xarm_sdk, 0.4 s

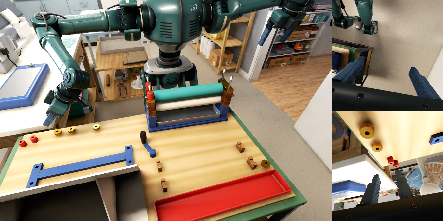R 382 -564 108, -6 -70 -72, 100 -8 -1, 32. L 317 345 277, -25 0 -97, -1 100 0, 94. Base. Camera 934 -265 548, -73 18 -66, 25 97 -1
right.set_servo_cartesian([382.0, -563.6, 108.0, -179.6, 44.2, 85.6])
right.set_gripper_position(247)
left.set_servo_cartesian([317.4, 345.0, 276.6, 179.9, -14.7, -179.5])
left.set_gripper_position(730)
base.move(0.0, 0.0, 0.0)

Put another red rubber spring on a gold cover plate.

right.set_servo_cartesian([385.1, -644.3, 69.8, -180.3, 47.1, 75.3])
left.set_servo_cartesian([317.4, 345.0, 276.7, 179.9, -14.8, -179.4])
